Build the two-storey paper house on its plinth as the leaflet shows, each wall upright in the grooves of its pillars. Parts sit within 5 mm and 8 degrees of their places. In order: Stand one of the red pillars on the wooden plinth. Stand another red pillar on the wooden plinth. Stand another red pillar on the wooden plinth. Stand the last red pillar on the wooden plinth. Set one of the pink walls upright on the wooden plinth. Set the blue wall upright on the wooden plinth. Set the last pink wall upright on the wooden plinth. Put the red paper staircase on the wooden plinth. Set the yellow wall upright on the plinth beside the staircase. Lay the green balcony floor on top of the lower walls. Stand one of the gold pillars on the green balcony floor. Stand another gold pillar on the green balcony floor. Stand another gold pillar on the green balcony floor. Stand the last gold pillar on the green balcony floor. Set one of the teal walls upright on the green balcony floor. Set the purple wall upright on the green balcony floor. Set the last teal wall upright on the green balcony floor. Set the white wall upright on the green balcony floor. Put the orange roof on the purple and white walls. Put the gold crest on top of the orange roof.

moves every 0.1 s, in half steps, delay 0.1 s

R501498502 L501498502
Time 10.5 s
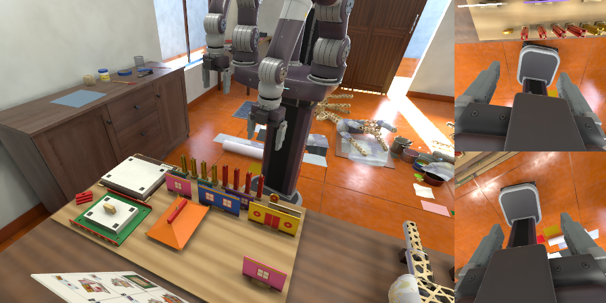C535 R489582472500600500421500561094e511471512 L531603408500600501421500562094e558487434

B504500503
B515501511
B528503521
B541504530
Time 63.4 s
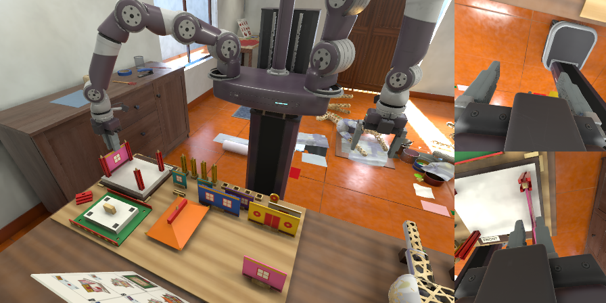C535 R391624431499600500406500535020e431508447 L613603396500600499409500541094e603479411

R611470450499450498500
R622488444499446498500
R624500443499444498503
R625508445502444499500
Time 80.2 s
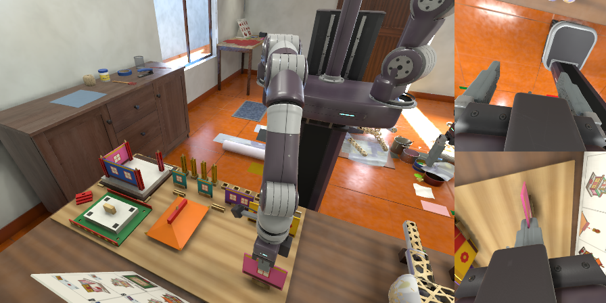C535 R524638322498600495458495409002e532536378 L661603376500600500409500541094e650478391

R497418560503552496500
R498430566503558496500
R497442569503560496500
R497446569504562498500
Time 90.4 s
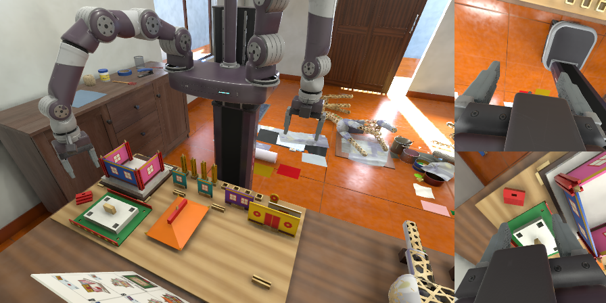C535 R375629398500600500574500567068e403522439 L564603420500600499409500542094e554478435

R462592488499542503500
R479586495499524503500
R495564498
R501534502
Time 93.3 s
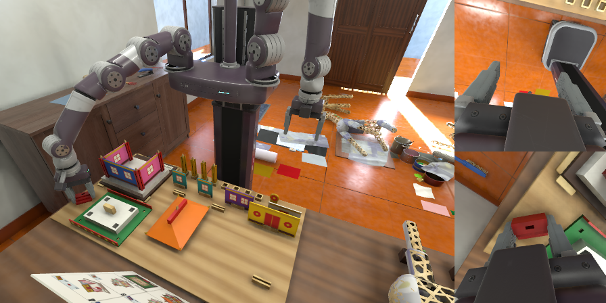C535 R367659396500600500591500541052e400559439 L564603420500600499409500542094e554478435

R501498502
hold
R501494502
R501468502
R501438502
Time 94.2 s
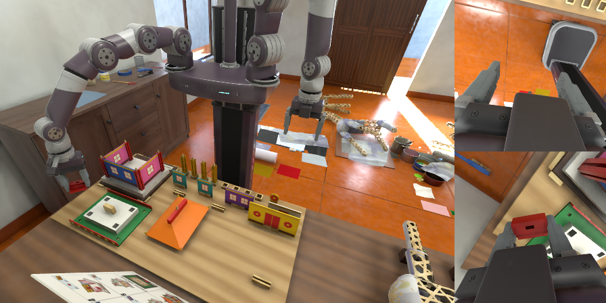C535 R367641396499600499591501541052e400538438 L564603420500600500409500541094e554478435

R522398525502474499500
R539430541502450499500
R548460550502438499500
R551482550502438499500
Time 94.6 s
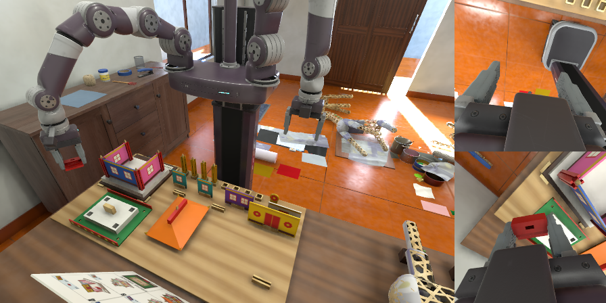C535 R371620400499600499582501558052e403515442 L564603420500600500409500541094e554479435

R551494550502438499500
R549500551502436499500
R549504551502436499500
R549508551501436497500
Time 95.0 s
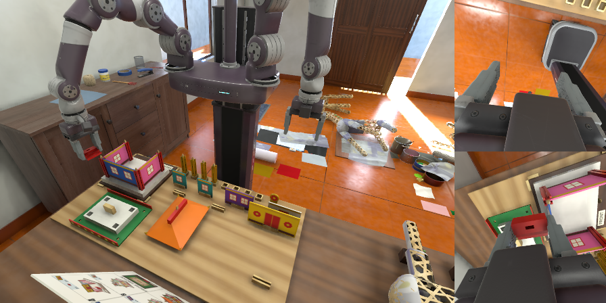C535 R382618410499600499547501588052e407505446 L564603420500600500409500542094e554479435

R549510551501436497500
R548514550500438500500e510482502 Le498500501
R548516550500438500500
R549518551500436500500
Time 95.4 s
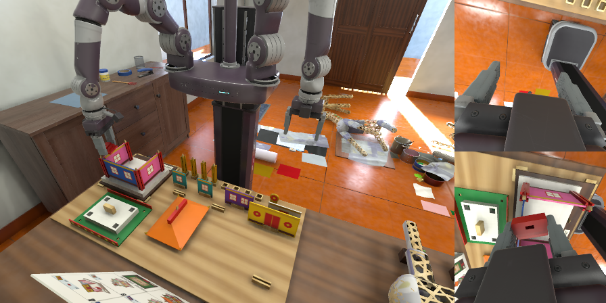C535 R393621422500600499496501600052e410500447 L564603420500600500409500542094e554479435

R549522551502436499500
R548524550500438500500
R550528549500438500500
R550532549500438500500e514520497
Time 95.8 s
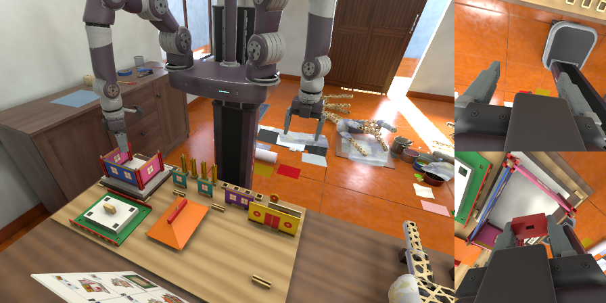C535 R402625431500600499456501590052e412501447 L564603420500600499409500542094e554479435

R548540550500438500500 Le502500499
R546548550500438500500
R543566545500444500500
R537582537500452500500
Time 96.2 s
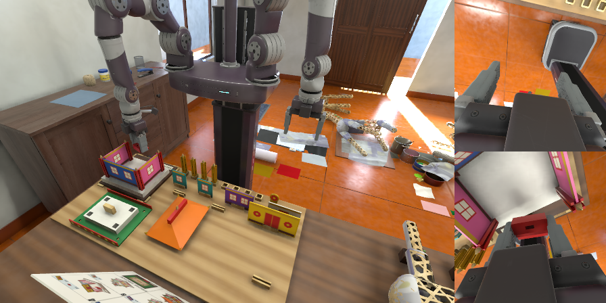C535 R412634441500600499421500561051e414507445 L564603420500600499409500542094e554478435

R521574523500472500500
R507556510
R501530502
R501510502
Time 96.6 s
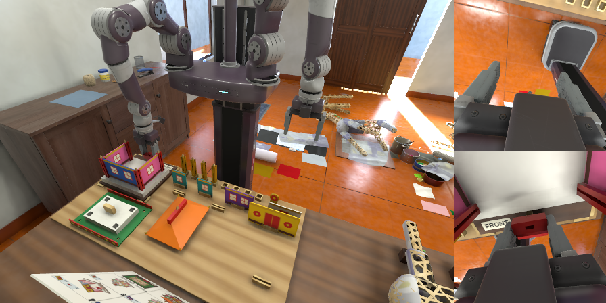C535 R417650446500600500409500541052e414523441 L564603420500600499409500542094e554478435

hold
R499498503
hold
hold
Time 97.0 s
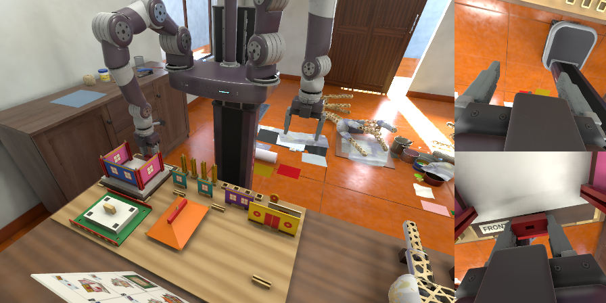C535 R417651446500600500409500542052e414524440 L564603420500600499409500542094e554479435

hold
hold
R501502502498498501500
R501508502
R501510502
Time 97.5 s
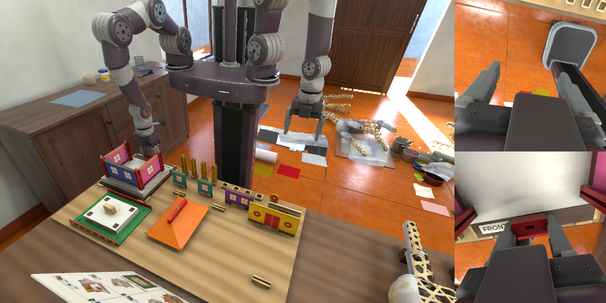C535 R417652446499600499409500541052e414525440 L564603420500600499409500542094e554479435

R501510502
R501508502
R501510502
R501510502
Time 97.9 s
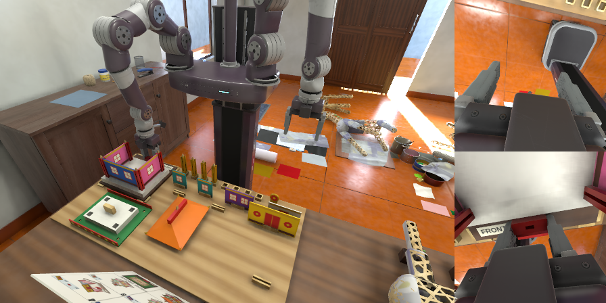C535 R418654446499600499409500541052e414527440 L564603420500600499409500542094e554479435

R498510501
R498508501
R500508500
R501506502
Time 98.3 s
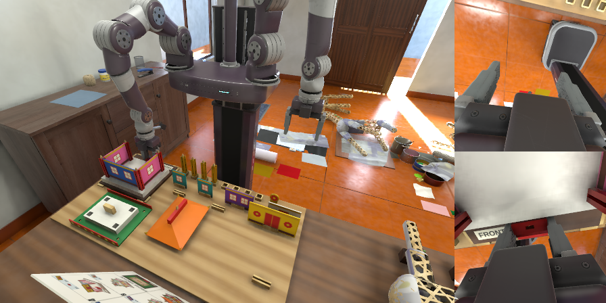C535 R417656446499600499409500541051e413530439 L564603420500600499409500542094e554479435

hold
hold
hold
hold
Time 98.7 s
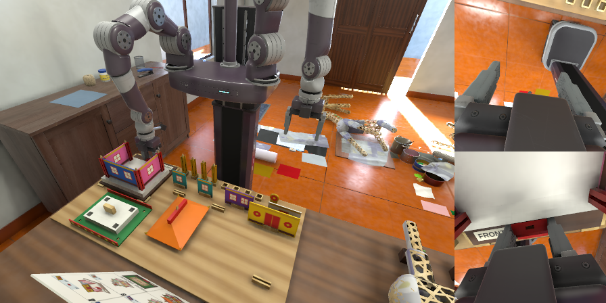C535 R417657446499600499409500541052e413530439 L564603420500600499409500542094e554479435

hold
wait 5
R501500502500500500513
hold
hold
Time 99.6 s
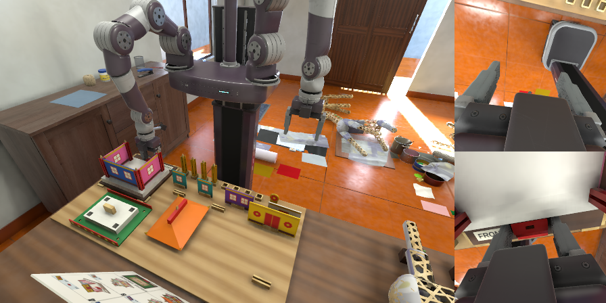C535 R418657446499600499409500541064e414530439 L564603420500600499409500542094e554479435

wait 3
R498468501
R499436503
R499404503
R503384501499498498500
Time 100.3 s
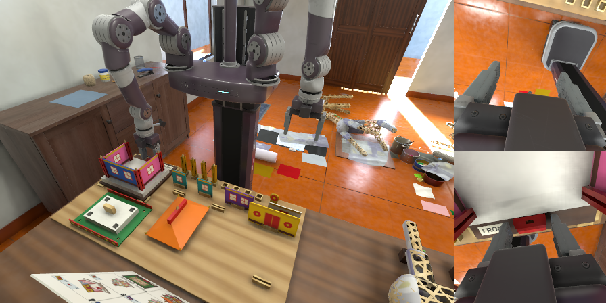C535 R417650446499600499409500541065e414523441 L564603420500600500409500541094e554479435

R512378494499492498500
R528390481500484500500
R560428455502468499500
R587466433502454499500
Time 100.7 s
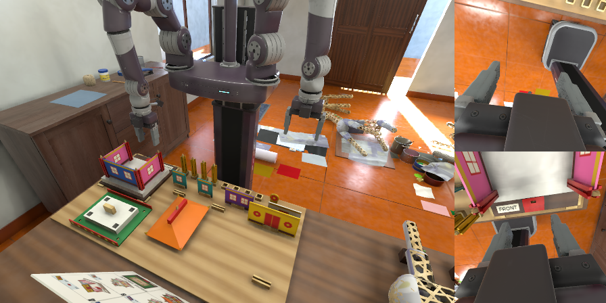C535 R420626444499600498406500535065e422499448 L564603420500600499409500541094e554479435

R591488428502450499500e587492455 Le498500501
R583498435500452500500
R575504445500458500482
R561506457500466500500
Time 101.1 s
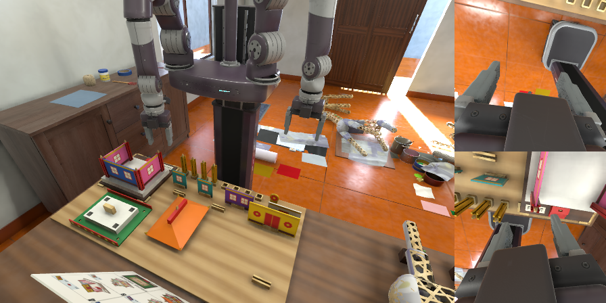C535 R440621428499600499400499499064e443495440 L564603420500600500409500542094e554479435

R552506466499472498500
R549506468499474498500
R551504463499472498483
R569506446499460498500
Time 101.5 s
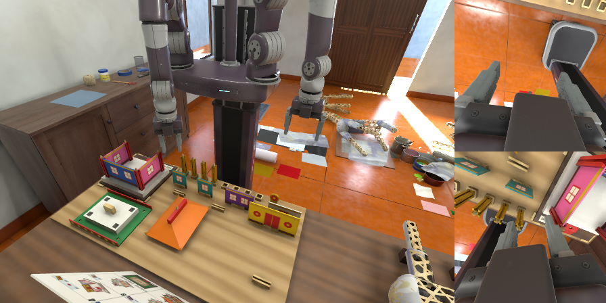C535 R452622420499600499402499478033e452498437 L564603420500600499409500541094e554479435

R592510430499450498497
R601512421500446500500
R604514417500444500500
R604518417499442498500
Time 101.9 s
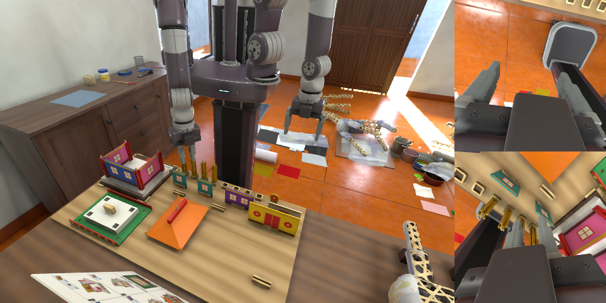C535 R471625405499600500417499445026e466506433 L565603420500600499409500542094e554479435

R603520420498444496500
R599522422498446496500
R591524428497450499500
R569526446497462499500
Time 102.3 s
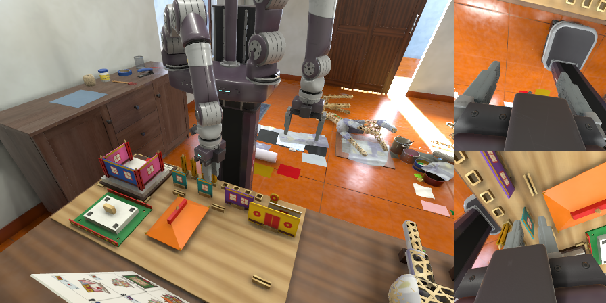C535 R490629390500600500441500419026e474517430 L564603420500600499409500542094e554478435

R545524465497474499500
R520514483
hold
hold
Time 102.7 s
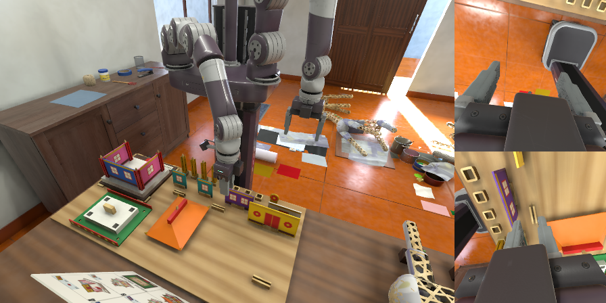C535 R501634382500600500459499409026e480529429 L565603420500600499409500542094e553478435

R499498503499500498500
hold
hold
B500501500
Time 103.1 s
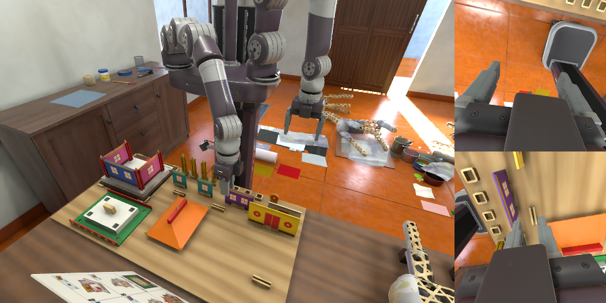C535 R501634382500600499459499409026e480529429 L564603420500600499409500542094e554478435

B500508500
B500521500
B501535500
B501546500
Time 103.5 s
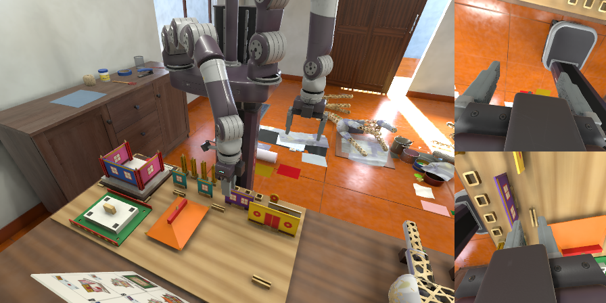C535 R505633380501600499459499409026e487529426 L568603418501600499409501541094e561479432

B501551500
B500552500
B500547500
B501536500
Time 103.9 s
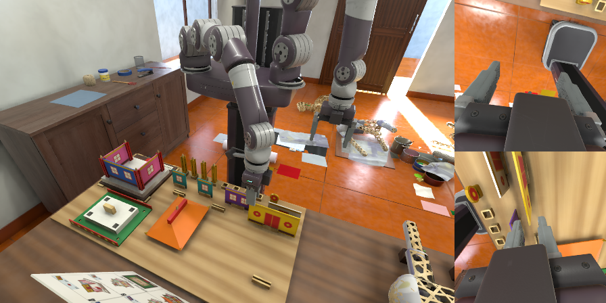C535 R526634370500600499459499409026e506529417 L590604408500600500409500541094e580478423

B501521500
hold
hold
hold
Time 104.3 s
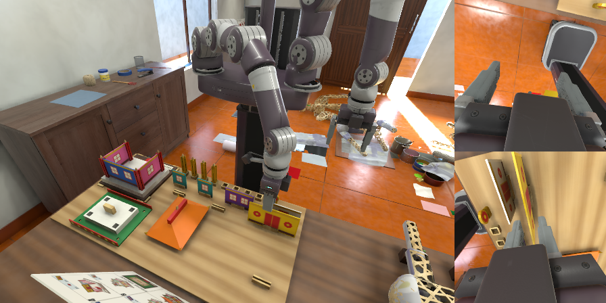C535 R533634367500600499459499409026e511529414 L596603405500600500409500542094e584478421

hold
hold
hold
hold
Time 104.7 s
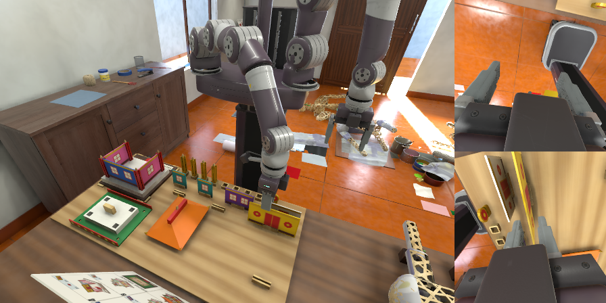C535 R533634367500600499459499409026e511529414 L596603405500600500409500541094e585479420

hold
hold
hold
R501516502
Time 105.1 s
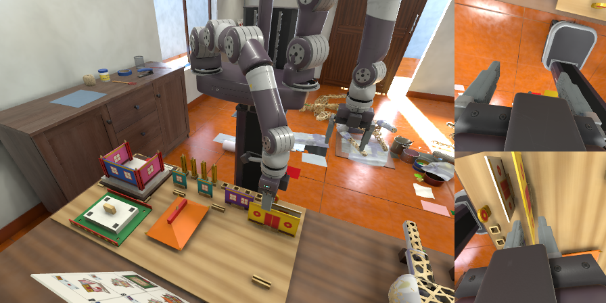C535 R532634367500600499459499409026e511529414 L596603405500600499409500542094e585478421

R498534501
R498540501
R498536501
R499524503
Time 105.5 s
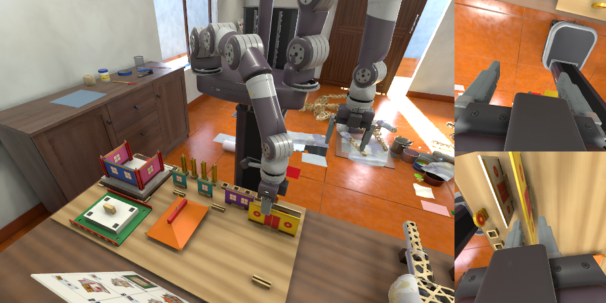C535 R532641367500600499459500409026e511537414 L596603405500600499409500541094e585478421

hold
hold
hold
hold
R498498501500500500474
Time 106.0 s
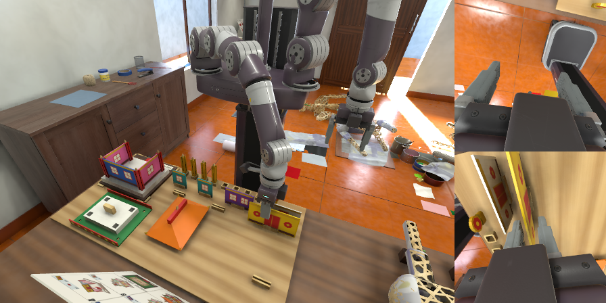C535 R532643367500600499459499409026e511538414 L596603405500600499409500542094e585478421

hold
hold
hold
hold
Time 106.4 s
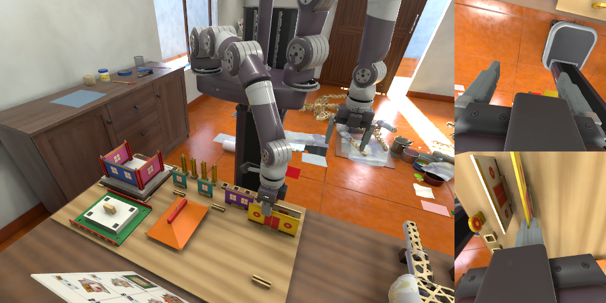C535 R532643367500600499459499409002e511538414 L596603405500600499409500542094e585478421

hold
R499474503
R496448505
R472426519
R443418538
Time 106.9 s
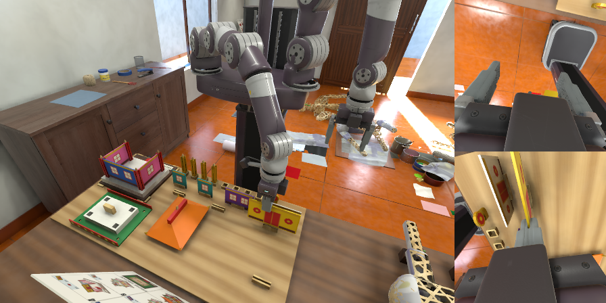C535 R531636367501600499459499409002e511533414 L596603405500600500409500542094e585478420

R419422553
R403434561
R394446566
R393452567
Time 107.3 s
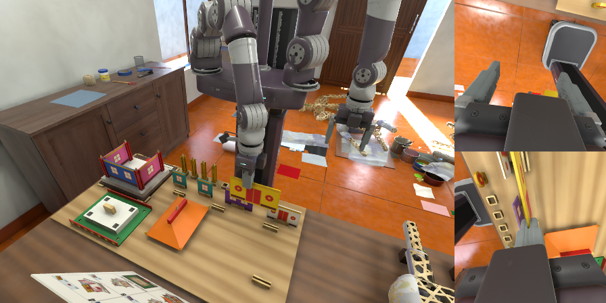C535 R514621377501600498459499409002e502510417 L596603405500600500409500542094e585479420

R393456567
R393460568
R392464569
R390466570
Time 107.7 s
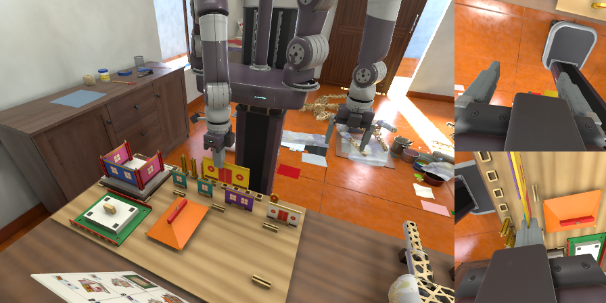C535 R489612392501600498459499409002e485492425 L596603405500600500409500542094e585479420

R389468568
R389472568
R391474567502500504500
R390476570
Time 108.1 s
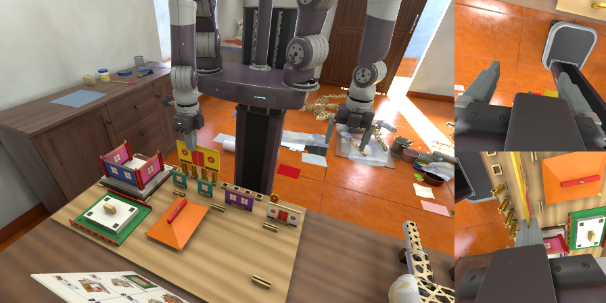C535 R468606404501600498459499409002e473486432 L596603405500600499409500542094e585479420

R390476570
R387480569
R387484569
R387486569
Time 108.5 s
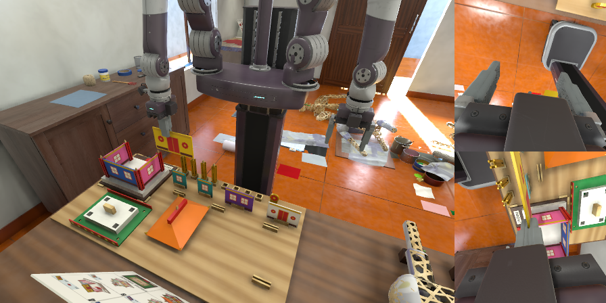C535 R445602418501600498459499409002e459481442 L596603405500600499409500542094e585479420

R387490569
R387496569
R391508567
R401518560
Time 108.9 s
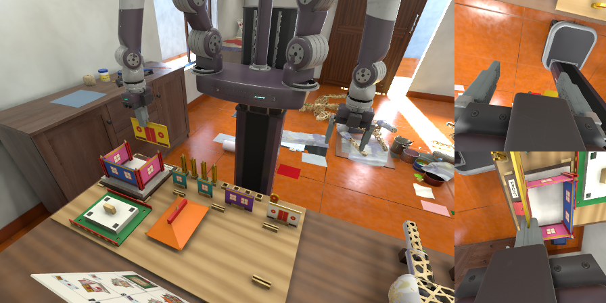C535 R421601432500600498459499409002e444480452 L596603405500600499409500542094e585479420

R430528543
R461530525
R483520511
R496506505
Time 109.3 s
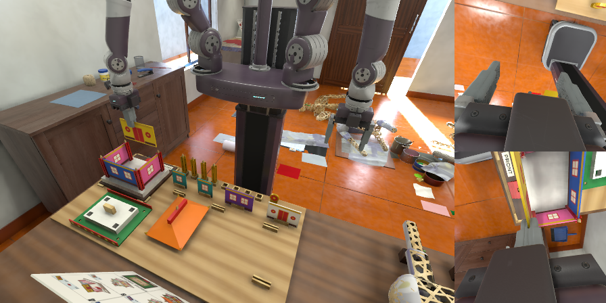C535 R409607440500600499459499409002e434485456 L595603405500600499409500541094e585479420

hold
hold
hold
R498502501
R498506501
